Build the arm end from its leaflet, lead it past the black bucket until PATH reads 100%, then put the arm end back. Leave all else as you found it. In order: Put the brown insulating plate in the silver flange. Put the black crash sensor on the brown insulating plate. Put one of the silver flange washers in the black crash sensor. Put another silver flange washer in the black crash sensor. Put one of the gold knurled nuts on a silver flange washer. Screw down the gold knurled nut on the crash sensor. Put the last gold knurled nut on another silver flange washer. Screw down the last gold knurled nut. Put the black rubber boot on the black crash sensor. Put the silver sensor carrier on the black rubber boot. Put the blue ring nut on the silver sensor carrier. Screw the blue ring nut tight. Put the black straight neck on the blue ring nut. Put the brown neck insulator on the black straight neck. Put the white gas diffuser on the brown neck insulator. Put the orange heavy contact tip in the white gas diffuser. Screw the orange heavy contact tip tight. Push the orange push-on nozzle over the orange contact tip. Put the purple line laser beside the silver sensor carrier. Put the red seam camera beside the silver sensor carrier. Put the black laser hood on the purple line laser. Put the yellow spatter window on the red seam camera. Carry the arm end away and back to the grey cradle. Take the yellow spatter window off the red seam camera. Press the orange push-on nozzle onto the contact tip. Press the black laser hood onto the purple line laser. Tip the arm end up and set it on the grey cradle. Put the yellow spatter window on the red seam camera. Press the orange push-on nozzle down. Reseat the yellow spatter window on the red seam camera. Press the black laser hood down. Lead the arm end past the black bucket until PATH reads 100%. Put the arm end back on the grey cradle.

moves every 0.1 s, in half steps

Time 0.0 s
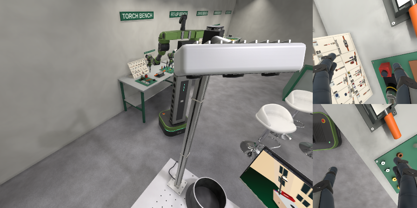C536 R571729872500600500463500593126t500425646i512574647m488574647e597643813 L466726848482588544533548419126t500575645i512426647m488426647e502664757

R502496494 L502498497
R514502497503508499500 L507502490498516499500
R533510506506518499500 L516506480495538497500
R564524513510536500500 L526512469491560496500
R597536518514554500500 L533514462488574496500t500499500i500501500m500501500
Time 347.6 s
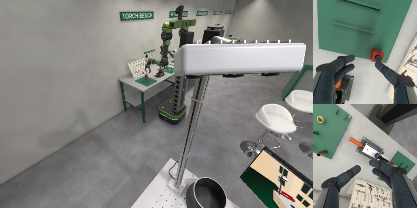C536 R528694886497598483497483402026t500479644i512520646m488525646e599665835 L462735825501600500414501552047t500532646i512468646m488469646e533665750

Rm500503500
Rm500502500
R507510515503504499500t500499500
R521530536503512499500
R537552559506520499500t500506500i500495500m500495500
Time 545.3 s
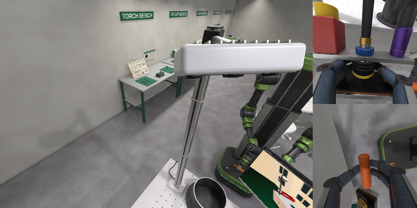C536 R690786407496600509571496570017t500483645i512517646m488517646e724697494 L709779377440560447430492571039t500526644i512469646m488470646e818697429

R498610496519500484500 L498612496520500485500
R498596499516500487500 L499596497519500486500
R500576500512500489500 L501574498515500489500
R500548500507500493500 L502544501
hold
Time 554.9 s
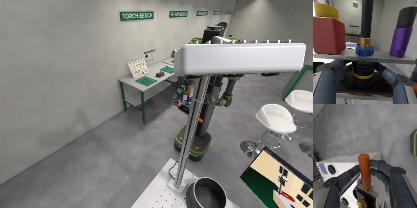C536 R548679506463587468564548560017t500483645i512517645m488517646e593697597 L570668479427511432432498573039t500526644i512469646m488470646e692697544

B506490500
B510482500
B514475500
B519468500
B523462500
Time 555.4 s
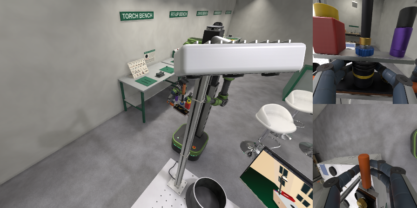C536 R535679508463587468564549560017t500483645i512517645m488517646e582697599 L557668481427510432432498573039t500526644i512469646m488470646e680697545

B526456500
B529450500
B532446500
B534442499
B536439499
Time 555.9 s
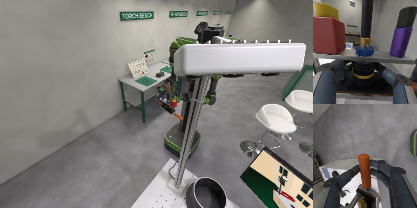C536 R504679513463587468564548560017t500483645i512517645m488517646e552697603 L526668486427511432432498573039t500526644i512469646m488470646e651697550

B537437500
B538435500
B539435500
B539435500
B537437500
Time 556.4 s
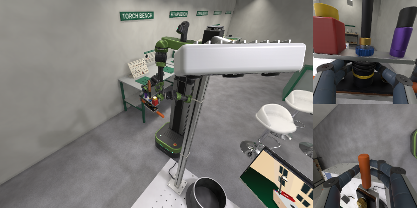C536 R466679518463588468564548560017t500483645i512517645m488517646e515697609 L487668491427511432432499573039t500526644i512469646m488470646e613697555

B536438500
B534441500
B532445500
B529450499
B527455500
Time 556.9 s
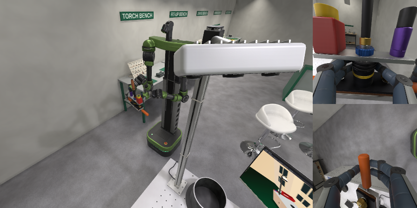C536 R433679524464588468564548560017t500483645i512517645m488517646e481697614 L454668497427511432432499573039t500526644i512469646m488470646e580697561

B523461500
B519467500
B515474500
B511481500
B507489500
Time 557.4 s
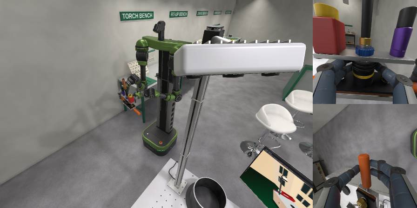C536 R417679526464588468564548560017t500483645i512517645m488517646e463697617 L438668499427511432432499573039t500526644i512469646m488470646e562697564

hold
B503500500
B506501500
B511500500
B515499500
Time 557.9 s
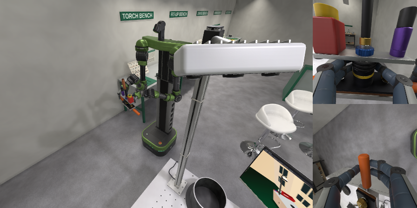C536 R416679524463587468564549560017t500483645i512517645m488517646e460697615 L437668497427510432432498573039t500526644i512469646m488470646e559697562

B519499500
B523499500
B527500500
Rm500472485 B531500500
B534500500
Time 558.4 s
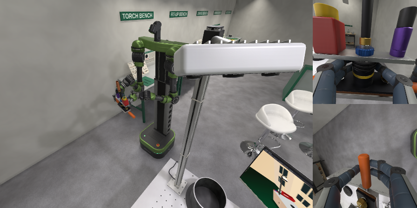C536 R406679514463587468564549560017t500483645i512517645m488517646e452697606 L428668487427510432432498573039t500526644i512469646m488470646e551697552

B538499500
B541499500
B545499500
B548499500
B551499500
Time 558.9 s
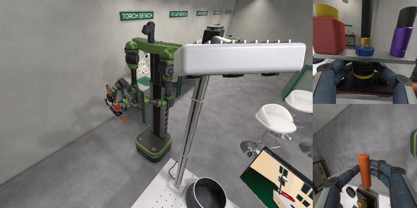C536 R392679497463587468564548560017t500483645i512517645m488517646e438697589 L413668470427511432432499573039t500526644i512469646m488470646e537697536

B554499499
B556499499
B559498500
B561498500
B563498500
